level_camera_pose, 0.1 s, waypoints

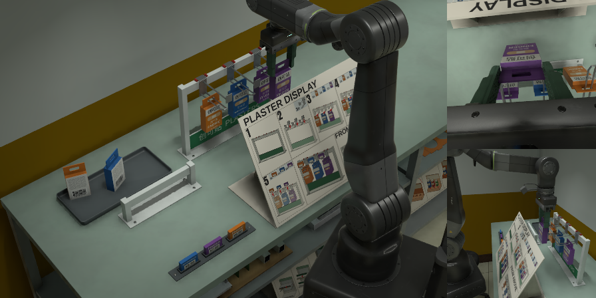R 129 1078 1499, -1 100 -1, -78 -1 -63, 54. Base. Camera 1363, -1 67 74, 100 2 0
R532770625499600499422499437054 B500500500

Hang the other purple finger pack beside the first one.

R538790635500600500423500436048
